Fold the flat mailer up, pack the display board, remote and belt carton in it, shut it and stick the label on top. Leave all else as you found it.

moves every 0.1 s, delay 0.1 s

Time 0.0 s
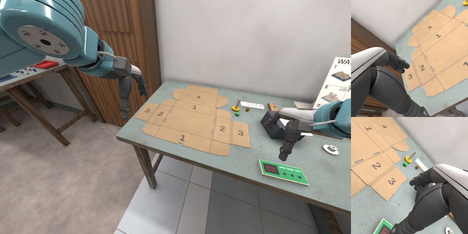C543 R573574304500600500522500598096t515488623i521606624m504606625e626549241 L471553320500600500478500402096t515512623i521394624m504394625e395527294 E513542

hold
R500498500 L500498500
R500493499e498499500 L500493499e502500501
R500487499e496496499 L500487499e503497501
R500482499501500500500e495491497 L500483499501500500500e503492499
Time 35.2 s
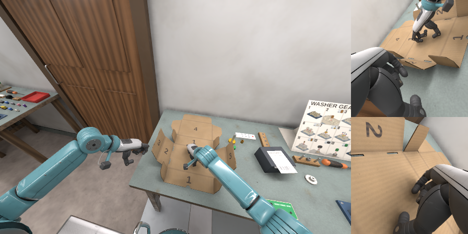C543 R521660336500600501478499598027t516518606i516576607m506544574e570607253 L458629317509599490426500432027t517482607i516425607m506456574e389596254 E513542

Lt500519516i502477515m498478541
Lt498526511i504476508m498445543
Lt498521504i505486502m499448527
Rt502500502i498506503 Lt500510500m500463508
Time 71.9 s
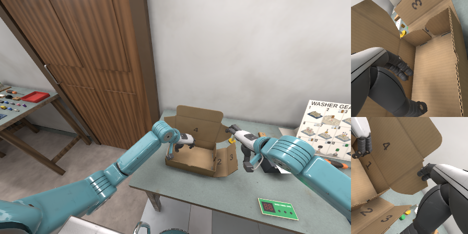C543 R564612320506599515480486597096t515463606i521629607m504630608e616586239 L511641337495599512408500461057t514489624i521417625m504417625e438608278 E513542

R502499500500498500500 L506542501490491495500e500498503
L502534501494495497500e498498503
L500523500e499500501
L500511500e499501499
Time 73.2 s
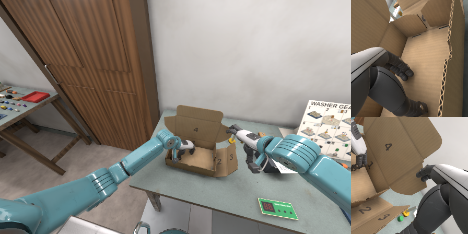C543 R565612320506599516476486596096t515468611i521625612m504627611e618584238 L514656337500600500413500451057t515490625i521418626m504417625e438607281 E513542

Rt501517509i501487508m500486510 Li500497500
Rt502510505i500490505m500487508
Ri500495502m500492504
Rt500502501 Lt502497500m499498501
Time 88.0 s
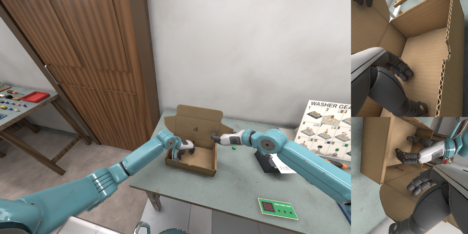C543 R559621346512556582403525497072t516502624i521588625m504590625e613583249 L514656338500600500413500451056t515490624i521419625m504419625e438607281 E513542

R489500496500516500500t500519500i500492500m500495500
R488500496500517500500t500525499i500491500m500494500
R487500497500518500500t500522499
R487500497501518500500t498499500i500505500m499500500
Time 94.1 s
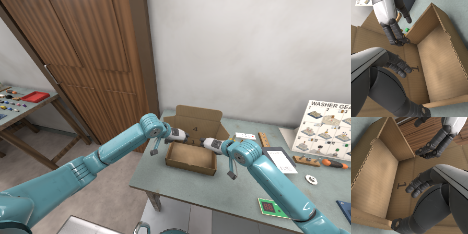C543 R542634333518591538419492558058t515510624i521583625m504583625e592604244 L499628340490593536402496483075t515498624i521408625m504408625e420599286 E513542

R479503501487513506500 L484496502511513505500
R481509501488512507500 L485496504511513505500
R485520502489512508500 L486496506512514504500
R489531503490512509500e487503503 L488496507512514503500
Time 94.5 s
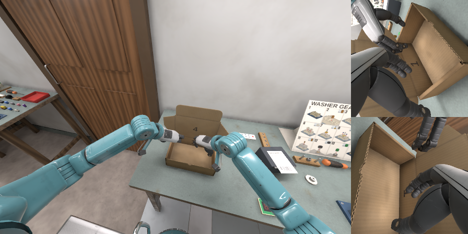C543 R533635333515597517432498573058t515510624i521583625m504583625e582605250 L492625342491584554401489501075t515498624i521408625m504408625e411596285 E513542

R491540504491512510500e493502501 L489497509512513502500
R494543505493510510500 L491497511512513502500
R497537503496506507500 L492497512512514501500
R499526501 L492497513512514501500
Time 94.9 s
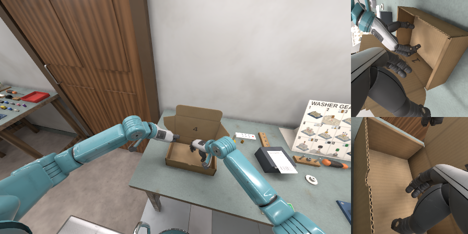C543 R528653334501600500446501584058t515510624i521583625m504583625e575607251 L487623347503571571404483521075t515498624i521408625m504408625e401590284 E513542

R500514499 L492497515512514501500
R501509498 L493498517511515500500
R501509498499500499500t500501501 L497500526508516500500
Ri500502500 L501500532505515500500
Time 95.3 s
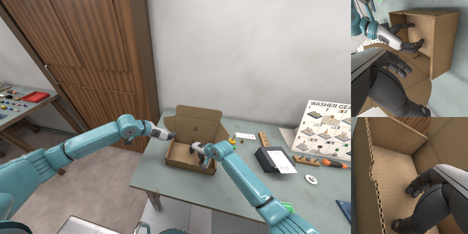C543 R528656335499600501447499585057t515510624i521581625m504583625e575607251 L485621353517559579409478536075t515498624i521408625m504408625e397585286 E513542

Ri500503500 L503499522502509500500
L502500508
Rt501502500m500501501
Ri500504500
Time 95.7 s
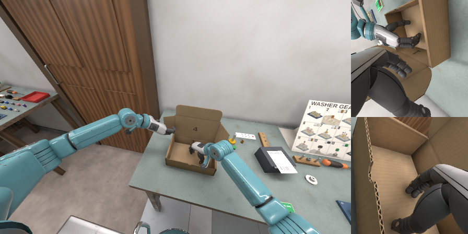C543 R528656335500600500448500585057t515510624i521581625m504583625e575607251 L485621361528556578415476547075t515498624i521408625m504408625e400582290 E513542

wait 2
L500500500
L500499501
hold
Rt501503500i500499500 L500500501
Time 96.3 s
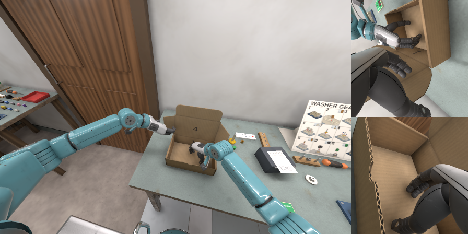C543 R528656335500600500448500585059t515510624i521585625m504582625e575607251 L485621361527556578415476547075t515498624i521408625m504408625e400582290 E513542

Rt501503501i500499501
hold
Ri500498500m500502501 L504501504500503500500
Rt501502500i500501500m500501501 L510501509500507500500
Rt501506500i500497500m500498500 L516500508501506500500t500499500i500501500
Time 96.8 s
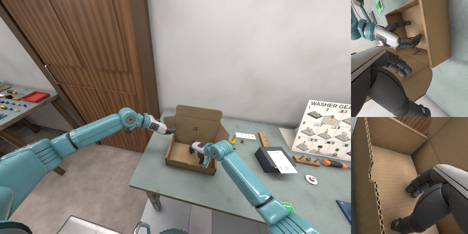C543 R528656335500600500448500585058t515510625i521584626m504582625e575607251 L487621363531556577417476551075t515498624i521408625m504408625e402582292 E513542

Rt501511499i500494500m500496500 L519500500500500500500t500496500i500503500m500502500
Rt501514498i500492499m500496499 L516501494500492500500t500498500
L510500492500486500500t500498500
Rt501509500m500499500 L508500491500483500500t500492500i500504500m500502500
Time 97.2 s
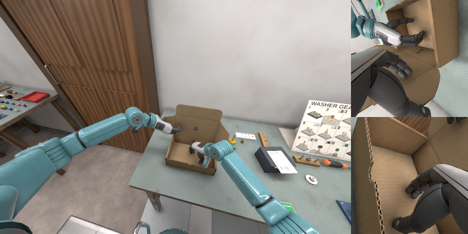C543 R528656335500600500448500585049t515516624i521580625m504579625e575607251 L493621361524556580413475543074t516500624i521411625m504410625e405584293 E513542

Rt501503500i500497500m500502500 L507500492500482500500t500486500i500507500m500503500
Rt500499500i500500501 L508499492500481500500t499484500m500503500
Rt500497500i500502500m500502500 L510499491500481499500t499486501
Rt500497501m500502501 L513499489500482499500
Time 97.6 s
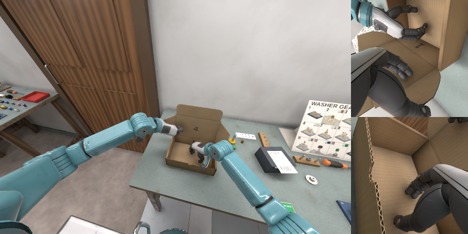C543 R528656335500600500448499585047t515517624i521578625m504580625e575607251 L494620359504556583406475522066t516496624i521417625m505413625e409590290 E513542

Rt500496501 L515500487500482500500t500487500i500506500m500505500
Ri500503501 L517499487500484500500t500490500i500504500m500504500
L519499487500489500500t500490499i500504500m500504500
Rt500495500i500502500 L521499490500493500500t500495500i500499500m500501500
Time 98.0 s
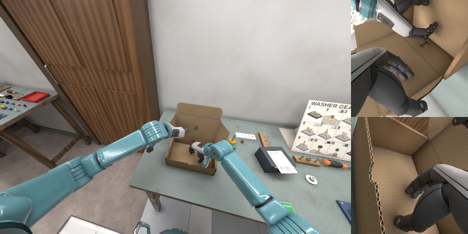C543 R528656335500600500448500585048t515517624i521580625m504581625e575607251 L499620353485556582403476499052t516486625i521422625m505417625e419599286 E513542

Rm500502500 L521499496500496500500t500495500i500501500m500501500
L509499497500497500500t500499500i500499500m499500500
Rt500495501 L488500494499496500500t500496500i500501500
L477500490496494500500t499496499
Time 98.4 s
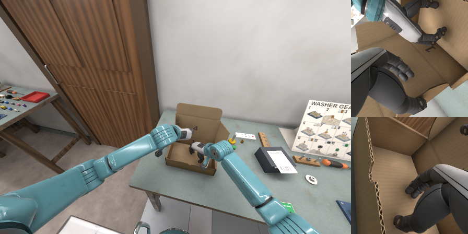C543 R528656335499600501448499585049t515517623i521580625m504581625e575607251 L502619350479556580403476492049t516483625i521422625m504418625e426602285 E513542

L482500488491490499500t500489498i500508499m500508499
L489500487488487498500i500508499
L492500487487487496500t499504500i500499500m500503500
L490499488488487495500t499514501i500489501m500494501
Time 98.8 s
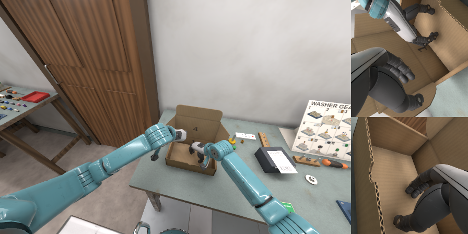C543 R528656335500600500448500585049t515517624i521581625m504582625e574607251 L496619344470568567405477480034t516476623i521428625m504424624e426604283 E513542

L487499490488487493500t499519501i500484501m500488501
L485499492489487491500t500515500i500486500m500487500
L483499493490488490500
L481499493491488489500
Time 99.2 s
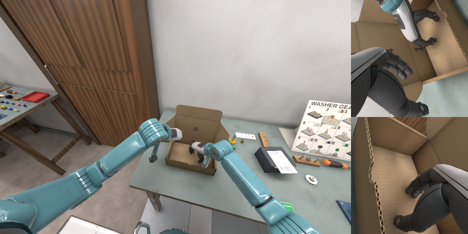C543 R528656335500600500448500585049t515517624i521581625m504582625e575607251 L490619339468580551407484467068t515494624i521412625m504411625e426605281 E513542

L480500493491488489500t500502500
L480500493491488489500
L481499494491488489500
L481499494492488489500
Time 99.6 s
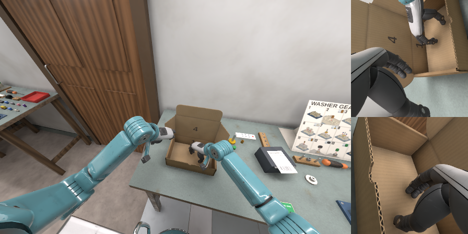C543 R528656335500600500448500585049t515517624i521581625m504582625e575607251 L481619335476592532413495451073t515497624i521410625m504409625e420607274 E513542

L481500493492488489500
L485500495493491491500
L493500498
hold
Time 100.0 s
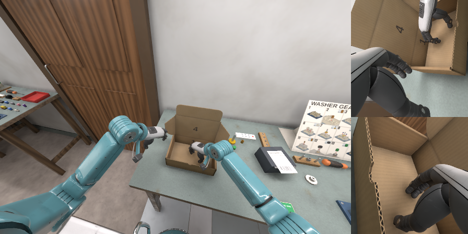C543 R528656335500600500448500585049t515517624i521581625m504582625e575607251 L475619332485597521420500440073t515497624i521410625m504409625e416608269 E513542

hold
E498500
E483502
E454506
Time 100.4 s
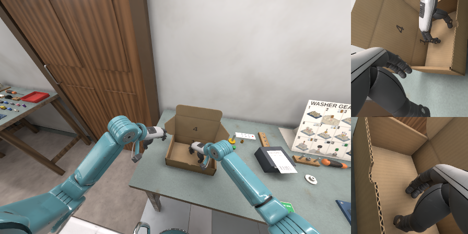C543 R526656335500600500446500584049t515517624i521581625m504582625e574607253 L474619332484596521421500439073t515497624i521410625m504409625e416608268 E512542

E420511
E392514
E375516
E375516
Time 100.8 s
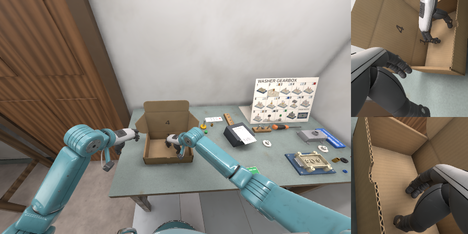C546 R481654337500600500417500556049t515517624i521581625m504582625e558606281 L434618313477596513452500412073t515497624i521410625m504409625e406607231 E489545

E390515
E420511
hold
hold
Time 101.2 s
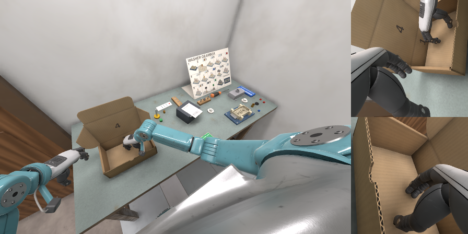C549 R441653323500600500402500521049t515517624i521581625m504582625e534605299 L407617283474596503488500401073t515497624i521410625m504409625e412606197 E467548

hold
hold
hold
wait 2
R500488494 L514506493500496495500
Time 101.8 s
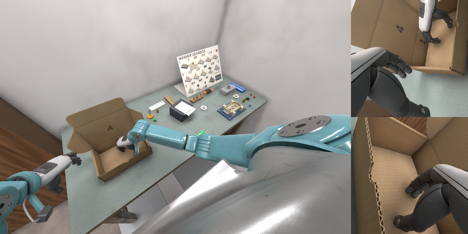C549 R438653320500600500401500517049t515517624i521581625m504582625e531604300 L405617279474596502492500400073t515497624i521410625m504409625e413606193 E465549

R497467489 L530511486500493490500
R493450487t500497500i500501500e496492511 L537512482500492488500
R495450487500502500500t500497500i500502500m500502500e496488516 L537512482500492488500
R503461493500508500500t500492500i500507500m500507500e501491514 L536513483500492488500
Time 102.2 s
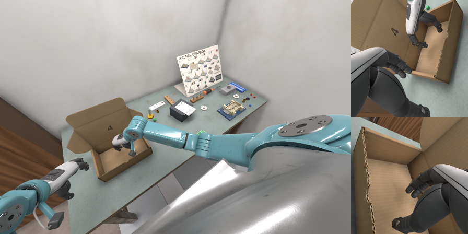C549 R436639316500600500402500517056t515512624i521582625m504583625e530602304 L418621273487599501501501400073t515497624i521410625m504409625e423610187 E465549

R512473498500514500500t500491500i500509500m500508500e507498506 L534513484499492489500
R518485502500517500500m500506500 L522508489499495493500
R520493505500518500500
R520498507500518500500 L500500500
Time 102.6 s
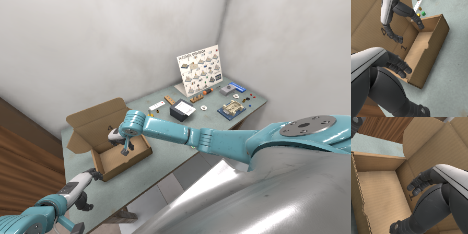C549 R440629315500600500406500534072t515504624i521591625m504590625e532602305 L429625268500600500510500401073t515497624i521410625m504409625e431612182 E465549

R521499508500518500500
R522499507500518500500
R522499507500518500500
R524499507500518499500
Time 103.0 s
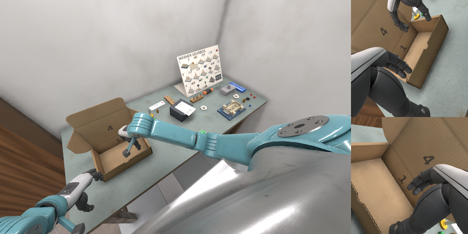C550 R450628318499600500419499558074t515503624i521591625m504591625e538605301 L430625268500600500510500401073t515497624i521410625m504409625e431612182 E465549

R528499508500517499500
R537498511500516500500
R545499513500513500500
R549499513
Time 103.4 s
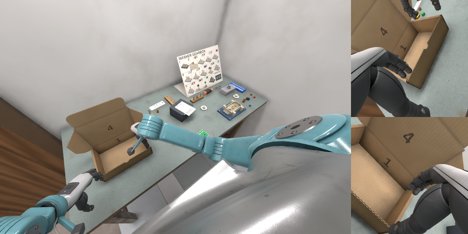C550 R465627322499600500438500578074t515503624i521591625m504591625e550608298 L430625268500600500510500401073t515497624i521410625m504409625e431612182 E465549

R550499513
R550499513500498499500e554487504
R550500513500497499500e556482504
R551500513
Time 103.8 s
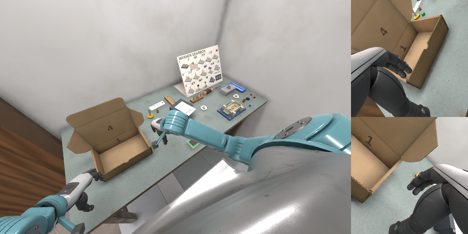C550 R484626327500600500440500580074t515503624i521591625m504591625e566605298 L429625268500600500510500401073t515497624i521410625m504409625e431612182 E465549

R551500513500498500500
R551500513500498500500
R551502513500498500500
R549508512500498499500
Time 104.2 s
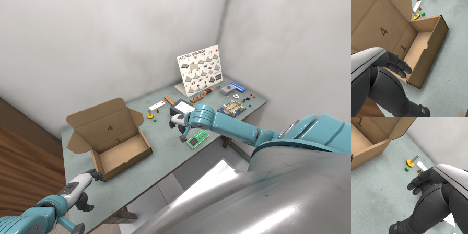C550 R505626333500600500437500578074t515503624i521591625m504591625e591593297 L429625268500600500510500401073t515497624i521410625m504409625e431612182 E465549

R547515511
R545523510
R540526509500500500500
R525518506
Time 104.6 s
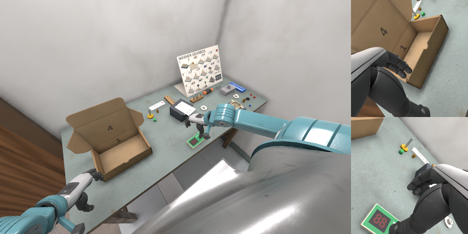C550 R528634339500600500435500576074t515503624i521591625m504591625e611575289 L429625268500600500510500401073t515497624i521410625m504409625e431612182 E465549

R509507502
hold
hold
hold
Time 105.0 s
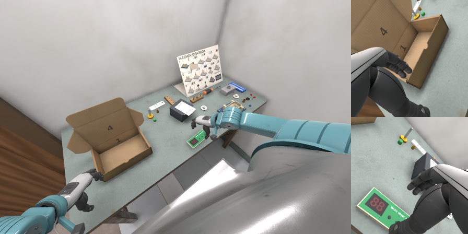C550 R532637340500600500435500576074t515503624i521591625m504591625e612575288 L430625268500600499510499401073t515497624i521410625m504409625e431612182 E465549

hold
hold
R500500499 L501500500
hold
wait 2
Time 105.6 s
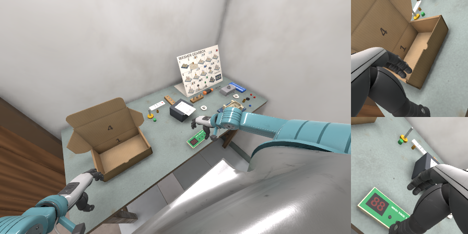C550 R532637339500600500436500576074t515503624i521591625m504591625e612575288 L430625268500600500510500401073t515497624i521410625m504409625e431612182 E465549

R500513500
R501526501
R502529502500501500500
R501527501
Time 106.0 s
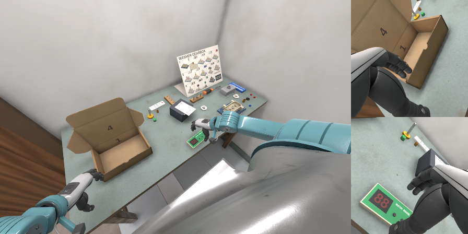C550 R532644340500600500436500577074t515503624i521591625m504591625e610578287 L430625268500600499510499401073t515497624i521410625m504409625e431612182 E465549

R500524500
R500521500
R500513500
hold
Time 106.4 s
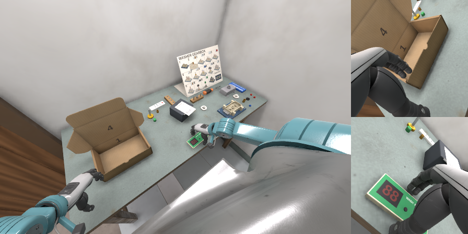C550 R533653340500600500436500577074t515503624i521591625m504591625e607583285 L430625268500600499510499401073t515497624i521410625m504409625e431612182 E465549

hold
Rt500503500i500496500m500497500
Rt500508500i500491500m500491500
Rt500512500i500487500m500488500
Rt500507500i500498500m500493500
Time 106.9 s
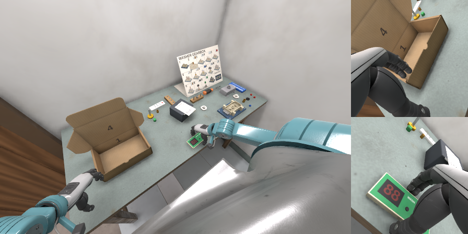C550 R532654340500600500436500577067t515506624i521587625m504587625e607584284 L430625268500600499510500401073t515497624i521410625m504409625e431612182 E465549

Rt501502500i500498500m500501500
Rt501505500i500497500m500501500
Rt501510499i500492499m500499499
hold
Rt500512498i500490499m500494499
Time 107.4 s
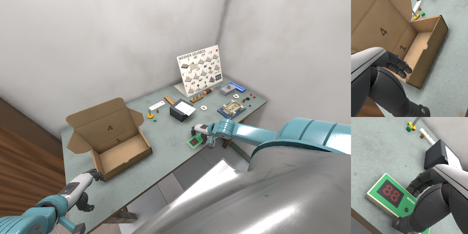C550 R533654340500600500436500577053t515514624i521581625m504582625e607584284 L430625268500600499510499401073t515497624i521410625m504409625e431612182 E465549

R500500500t500512499m500494500
Ri500489500
Rt501513499
hold
R500497500
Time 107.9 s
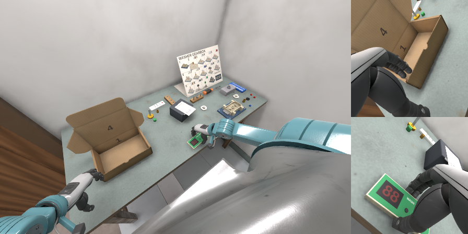C550 R532654340500600500436500577052t515513624i521579626m504580625e607584284 L430625268500600499510499401073t515497624i521410625m504409625e431612182 E465549

R500478500
R500457500
R498447499
R494448498
